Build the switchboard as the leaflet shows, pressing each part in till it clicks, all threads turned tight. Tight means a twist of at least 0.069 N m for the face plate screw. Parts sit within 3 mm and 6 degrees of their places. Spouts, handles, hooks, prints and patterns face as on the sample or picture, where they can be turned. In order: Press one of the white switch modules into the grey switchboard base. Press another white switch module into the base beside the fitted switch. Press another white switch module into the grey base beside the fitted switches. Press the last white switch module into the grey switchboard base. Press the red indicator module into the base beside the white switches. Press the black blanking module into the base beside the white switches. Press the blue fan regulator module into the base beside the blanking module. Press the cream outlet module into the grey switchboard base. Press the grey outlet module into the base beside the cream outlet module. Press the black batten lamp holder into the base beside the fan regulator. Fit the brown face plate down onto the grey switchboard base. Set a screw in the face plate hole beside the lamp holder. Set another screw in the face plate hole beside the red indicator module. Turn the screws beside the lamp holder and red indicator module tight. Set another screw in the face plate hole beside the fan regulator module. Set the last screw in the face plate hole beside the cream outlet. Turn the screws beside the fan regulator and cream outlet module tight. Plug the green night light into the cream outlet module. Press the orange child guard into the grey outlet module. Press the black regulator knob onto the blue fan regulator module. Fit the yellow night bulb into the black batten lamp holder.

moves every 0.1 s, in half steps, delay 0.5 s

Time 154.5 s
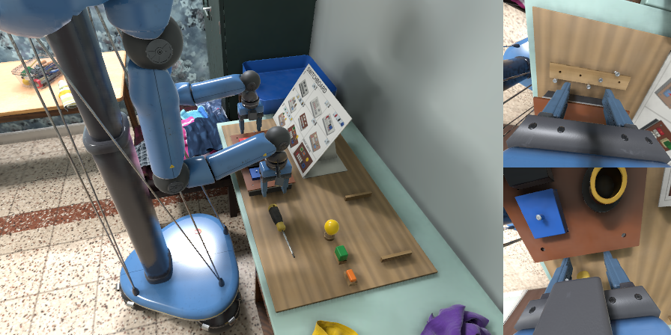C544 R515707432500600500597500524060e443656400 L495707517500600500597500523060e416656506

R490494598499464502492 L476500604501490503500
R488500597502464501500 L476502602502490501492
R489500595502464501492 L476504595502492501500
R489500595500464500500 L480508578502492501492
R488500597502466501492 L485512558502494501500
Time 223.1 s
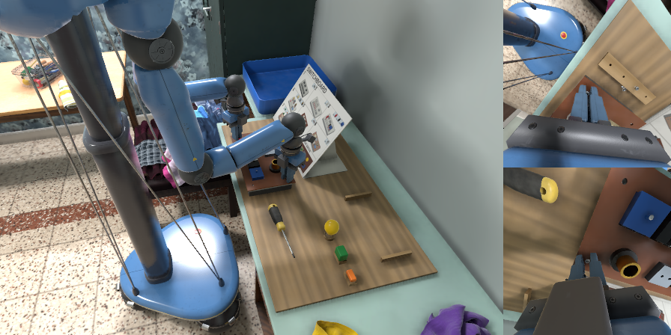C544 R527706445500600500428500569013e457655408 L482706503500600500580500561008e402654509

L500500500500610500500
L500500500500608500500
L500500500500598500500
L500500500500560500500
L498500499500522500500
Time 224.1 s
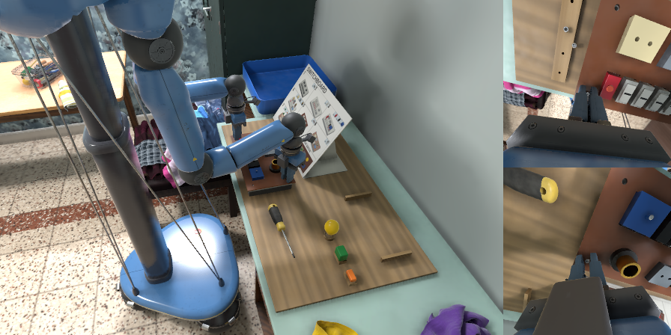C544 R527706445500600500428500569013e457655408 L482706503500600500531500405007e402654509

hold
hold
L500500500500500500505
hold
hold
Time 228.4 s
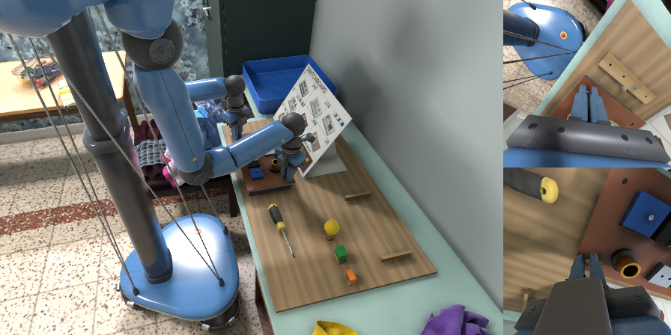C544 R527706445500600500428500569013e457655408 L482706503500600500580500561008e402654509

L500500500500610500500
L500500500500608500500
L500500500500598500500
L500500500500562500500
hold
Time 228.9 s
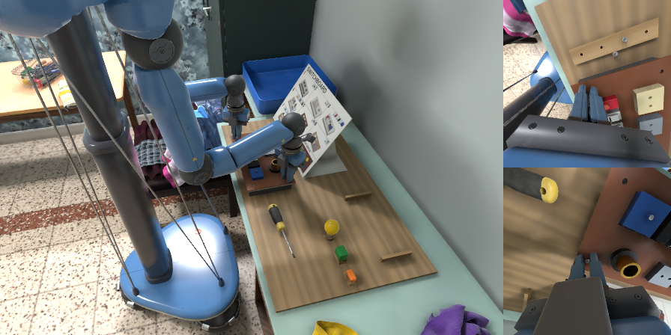C544 R527706445500600500428500569013e457655408 L482706503500600500593500463008e402654509

hold
hold
L500500500500500500505
hold
hold
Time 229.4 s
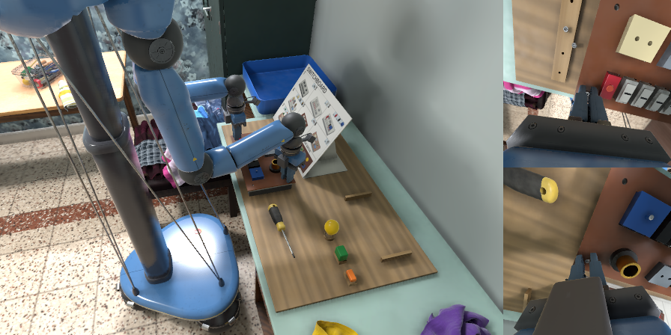C544 R527706445500600500428500569013e457655408 L482706503500600500531500405008e402654509

hold
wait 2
L500492500500492500500
L500476500500476500500
L500474500500448500500
L500486500500416500500
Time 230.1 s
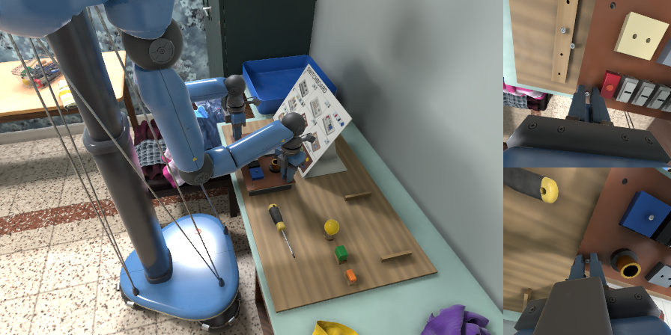C544 R527706445500600500428500569013e457655408 L482706503500600500529500404012e402654509

L500498500500398500500
L500500500500394500500
L500500500500392500500
L500500500500390500500
L500500500500392500500
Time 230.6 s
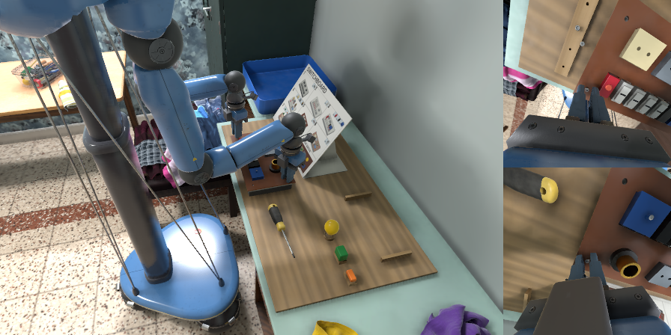C544 R527706445500600500428500569013e457655408 L482702503500600500556500417012e403654509

L498500499500392500500
L498500499500410500500
L500500500500442500500
L500506500500460500500
L500518500500464500500
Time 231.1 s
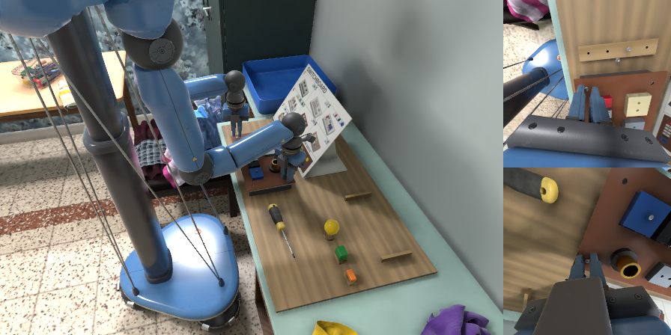C544 R527706445500600500428500569013e457655408 L482702503500600500599500516012e403654509

L500520500500472500500
L500514500
L500506500
hold
hold
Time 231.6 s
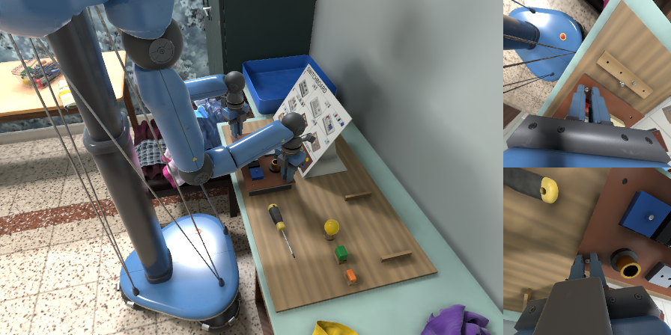C544 R527706445500600500428500569013e457655408 L481704503500600500573500568012e402654509

L500500500500500500495
hold
L500500500500500500495
hold
L500500500500500500497
hold
L500500500500500500497
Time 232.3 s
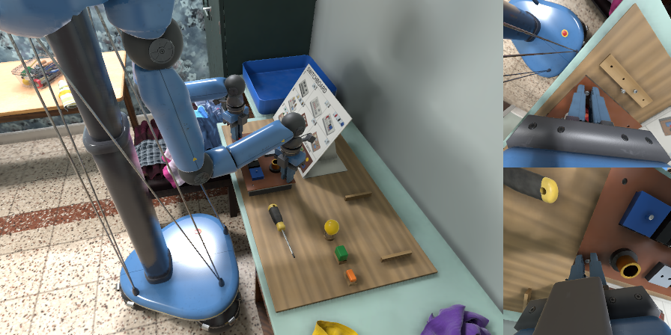C544 R527706445500600500428500569013e457655408 L482706503500600500569500572012e402654509

hold
L500500500500526500500
L500500500500570500500
L500500500500598500500
L500500500500608500500
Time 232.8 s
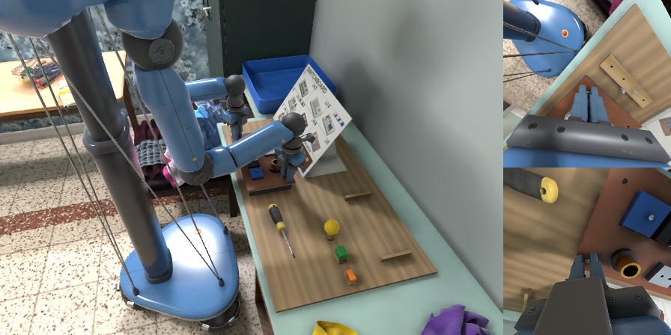C544 R527706445500600500428500569013e457655408 L482706503500600500569500572008e402654509

L500500500500610500500
L500500500500610500500
L500500500500610500500
L500500500500608500500
L500500500500608500500
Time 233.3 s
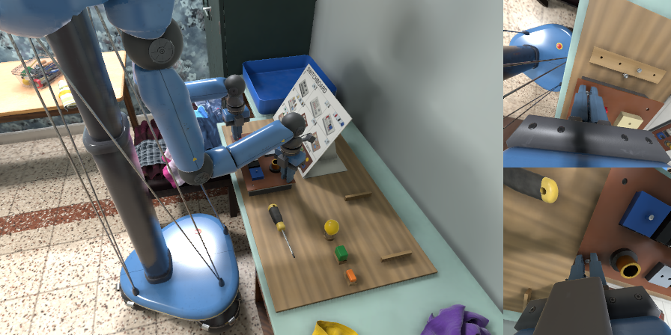C544 R527706445500600500428500569013e457655408 L482706503500600500597500525008e402654509

L500500500500608500500
L500500500500582500500
L500500500500538500500
L498500499500510500500
hold
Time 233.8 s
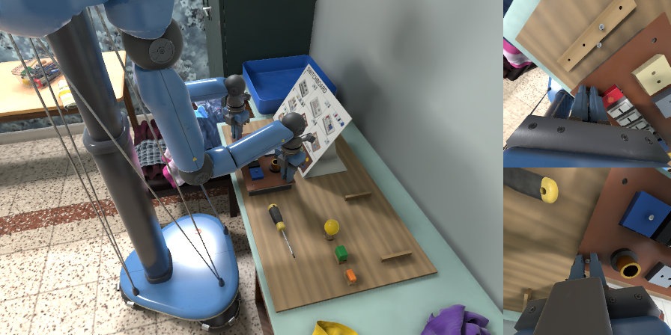C544 R527706445500600500428500569013e457655408 L482706503500600500570500429008e402654509

hold
L500500500500504500500
L500500500500506500500
L500500500500504500500
hold
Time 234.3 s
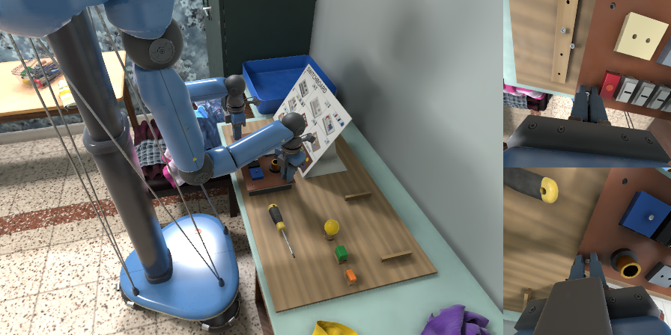C544 R527706445500600500428500569013e457655408 L482706503500600500529500404007e402654509

hold
L500500500500504500500
L500500500500508500500
hold
hold
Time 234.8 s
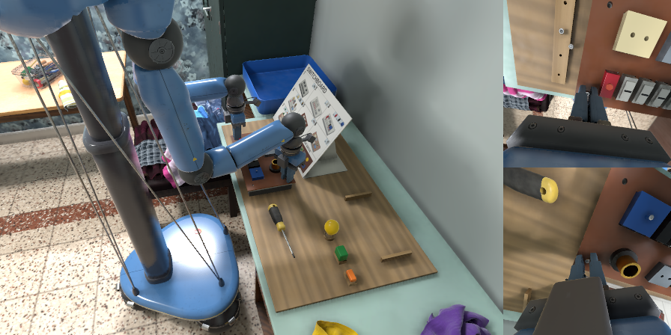C544 R527706445500600500428500569013e457655408 L482706503500600500526500404007e402654509

L500500500500500500505
hold
hold
hold
hold
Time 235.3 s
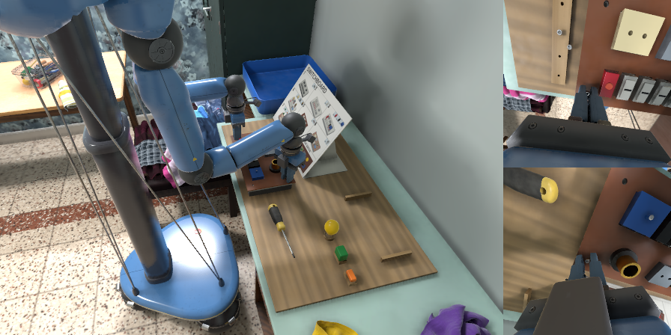C544 R527706445500600500428500569013e457655408 L482706503500600500523500403007e402654509

hold
L500498500500498500500
L500484500500484500500
L500472500500464500500
L498480499500434500500
L500494500500406500500
L500500500500394500500
L500500500500392500500
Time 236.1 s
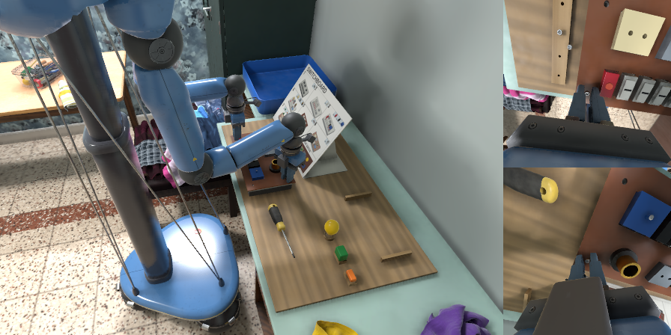C544 R527706445500600500428500569013e457655408 L482706503500600500524500403012e402654509

L500498500500392500500
L500498500500390500500
L500500500500390500500
L500500500500396500500
L500500500500418500500
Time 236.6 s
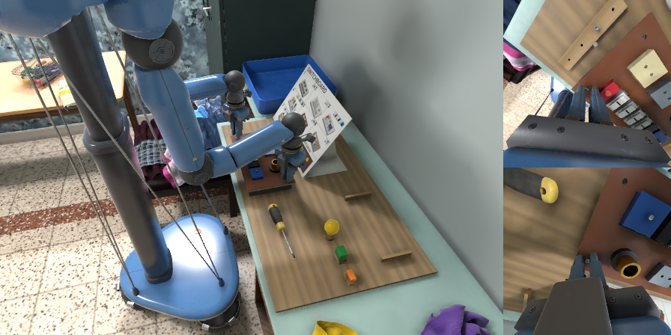C544 R527706445500600500428500569013e457655408 L482702503500600500586500449012e402654509

L500502500500442500500
L500512500500454500500
L498522499500464500500
L498518499500480500500
L500510500
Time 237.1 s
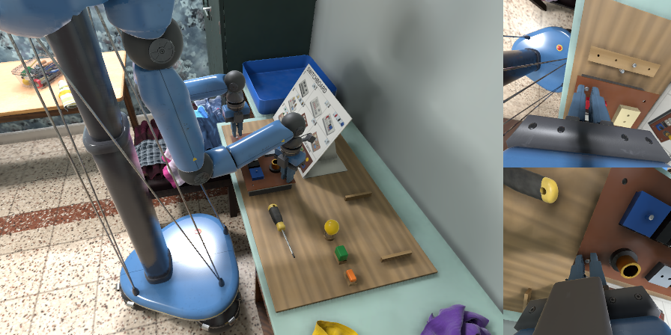C544 R527706445500600500428500569013e457655408 L482702503500600500592500538012e403654509

L500504500500498500500
hold
hold
L500500500500502500495
hold
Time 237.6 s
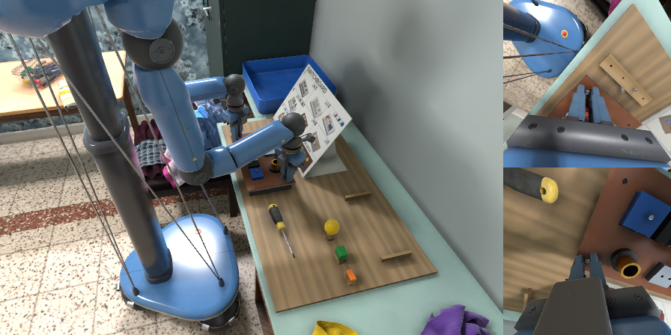C544 R527706445500600500428500569013e457655408 L482705503500600500570500572012e402654509

L500500500500500500495
L500500500500500500497
hold
L500500500500500500497
L500500500500508500500
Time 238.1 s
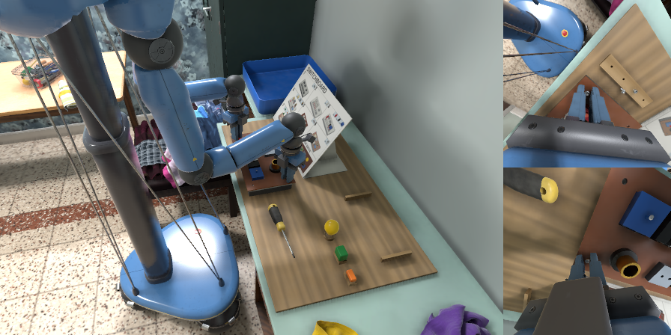C544 R527706445500600500428500569013e457655408 L482706503500600500569500572012e402654509

L500500500500546500500
L500500500500588500500
L500500500500606500500
L500500500500608500500
L500500500500608500500
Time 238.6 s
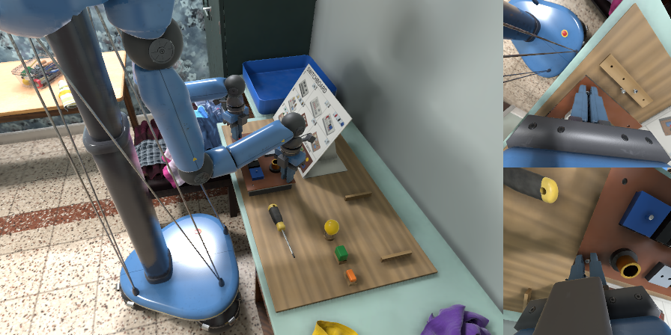C544 R527706445500600500428500569013e457655408 L482706503500600500569500572007e402654509

L500500500500610500500
L500500500500610500500
L500500500500608500500
L500500500500608500500
L500500500500600500500
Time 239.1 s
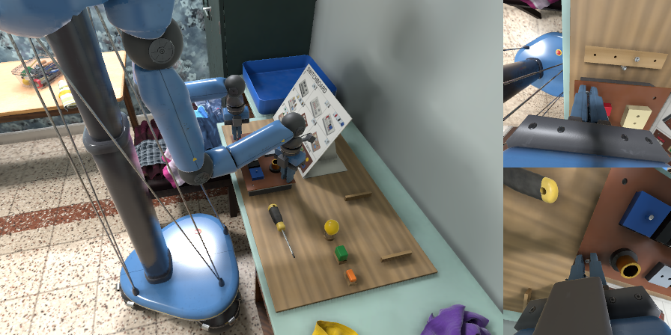C544 R527706445500600500428500569013e457655408 L482706503500600500600500494008e402654509

L500500500500560500500
L500500500500520500500
L500500500500504500500
hold
L500500500500500500505
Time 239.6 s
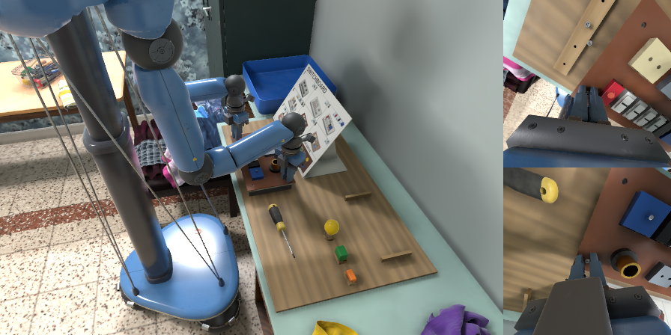C544 R527706445500600500428500569013e457655408 L482706503500600500546500411008e402654509

hold
hold
hold
hold
hold
L500498500500498500500
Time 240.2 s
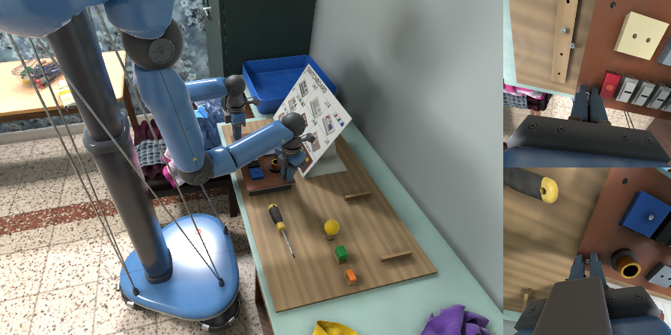C544 R527706445500600500428500569013e457655408 L482706503500600500529500404007e402654509

L500484500500484500500
L500472500500464500500
L500480500500432500500
L500494500500406500500
L500498500500394500500
L500500500500392500500
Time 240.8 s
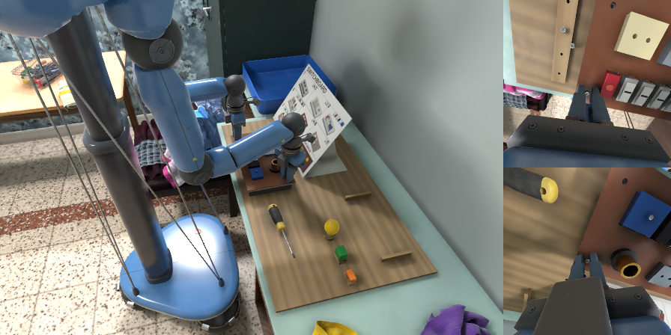C544 R527706445500600500428500569013e457655408 L482706503500600500530500405012e402654509

L500500500500392500500
L500500500500390500500
L500500500500390500500
L500500500500398500500
L500500500500426500500
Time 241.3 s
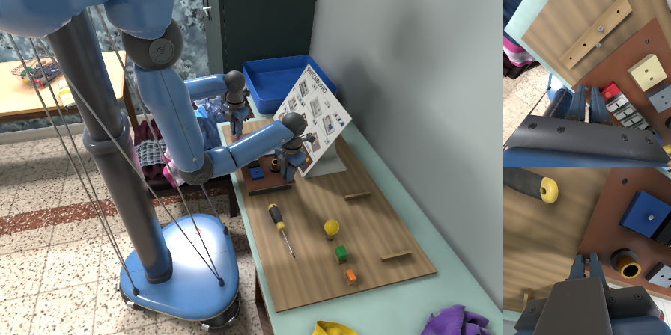C544 R527706445500600500428500569013e457655408 L482702503500600500584500446012e403654509

L500502500500454500500
L500512500500464500500
L498520499499468502500
L498518499499480502500
L500510500
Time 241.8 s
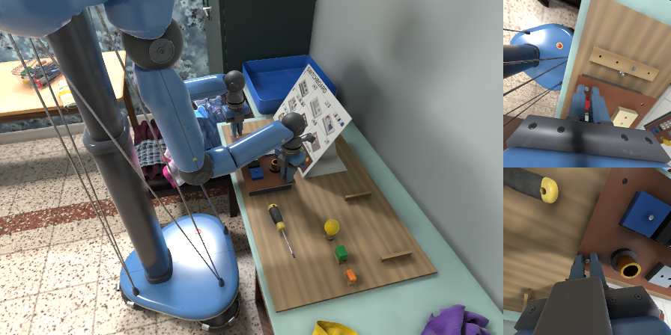C544 R527706445500600500428500569013e457655408 L482702503500600500590500544012e402654509

L500504500
hold
L500500500501500498495
hold
L500500500500500500495
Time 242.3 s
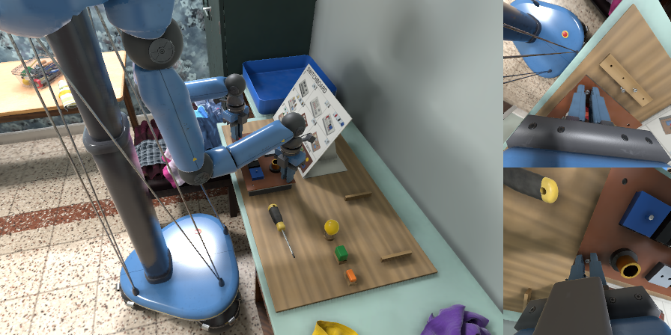C544 R527706445500600500428500569013e457655408 L482706503499600500569500572012e402654509

hold
L500500500500500500497
hold
L500500500500508500497
L500500500500548500500
